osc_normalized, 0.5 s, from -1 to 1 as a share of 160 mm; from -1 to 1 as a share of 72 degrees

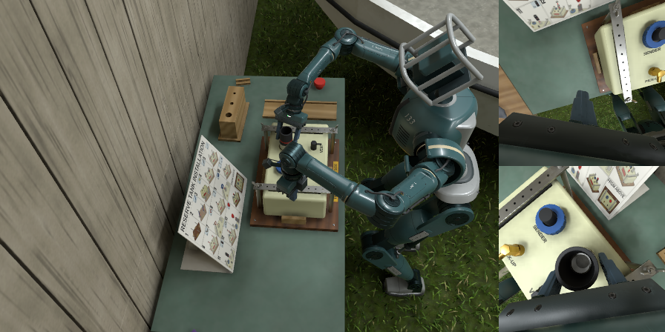R 538 -6 187, 18 37 -91, 90 -43 0, 61. L 491 331 291, -1 0 -100, -51 -86 0, 0. Base. Camera 423 1245 1593, 13 -61 -78, -99 -12 -8

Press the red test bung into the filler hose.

[-0.001, 0.000, 0.225, 0.000, 0.000, 0.000, -0.11, 0.000, 0.000, 0.000, 0.000, 0.000, 0.000, 1.00, 0.000, 0.000, 0.000]
